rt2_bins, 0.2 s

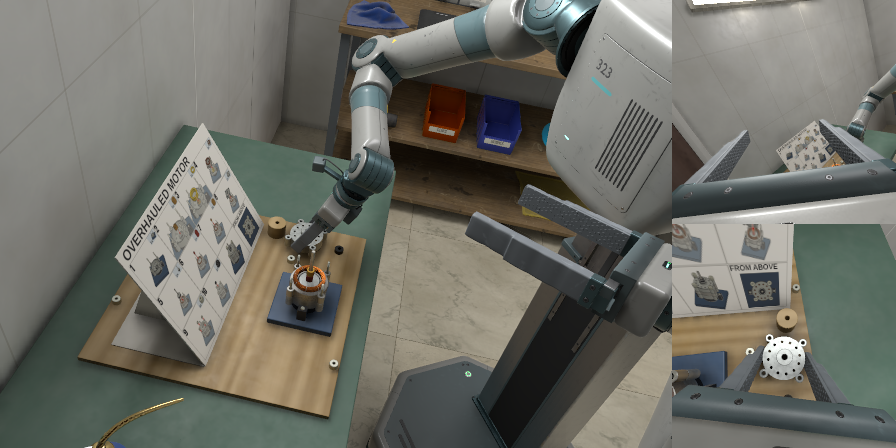R 458 -325 861, 30 -32 -90, -72 -70 0, 72. L 460 188 1391, 48 -87 -7, -85 -45 -27, 128. Base. Camera 840 540 1783, -34 -65 -68, -93 35 13

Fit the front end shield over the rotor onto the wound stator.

0 128 128 157 128 128 128 131 128 128 128 128 128 128 0 128 128 128
